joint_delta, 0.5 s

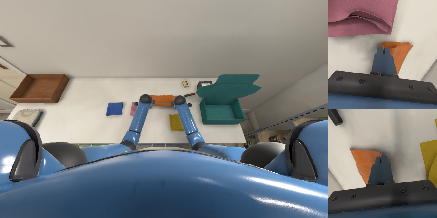R joints -17 6 90 -7 -73 -72, 548 -103 35, 40 0 -91, -91 0 -40, 2. L joints -14 7 88 -6 -73 -75, 558 117 33, 40 0 -92, 92 0 40, 2. Torso joints 756. Base. Head 0 63. Camera 93 0 842, 46 0 -89, 0 -100 0

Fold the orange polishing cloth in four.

R484445539484538523498 L485444544484538519498 B500500500
